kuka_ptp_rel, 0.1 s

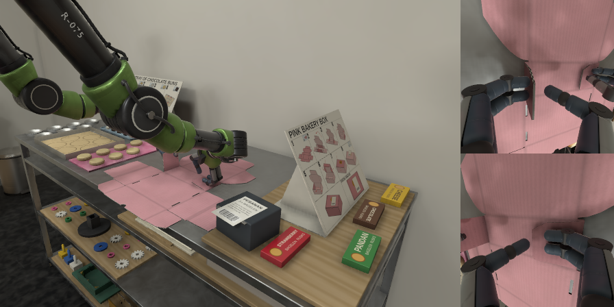R joints -1 27 44 70 -79 63, 622 -42 20, 14 46 -88, 11 -89 -45, 20, tips 0 -19 130, 12 18 130, -12 17 131. L joints 3 20 64 60 -84 76, 617 111 52, 17 -33 -93, -3 -94 33, 20, tips 0 19 129, 12 -18 130, -12 -18 130. Torso joints 716. Base. Camera -11 -745 463, 69 63 -35, 68 -73 2

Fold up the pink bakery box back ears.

R: GRIP(20.7)
L: PTP_REL {A1 -0.71, A2 0.87, A3 -3.73, A4 2.34, A5 1.26, A6 -2.65}
L: GRIP(20.0)
